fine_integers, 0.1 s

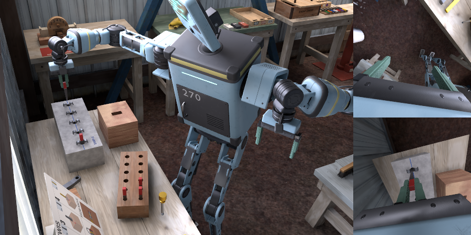R 303 -675 231, 1 1 -100, -87 50 0, 14. L 290 405 361, 0 0 -100, 0 -100 0, 110. Base. Camera 1240 649 1095, -68 -47 -56, -58 81 3
30256,-67499,23077,-15633,27138,70,1362,29021,40502,36145,-31405,-5,14,11000,0,0,0

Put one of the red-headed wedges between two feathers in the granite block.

30255,-67500,22277,-15643,27129,70,0,29039,40529,36120,-31406,-5,14,11000,-1,7,2
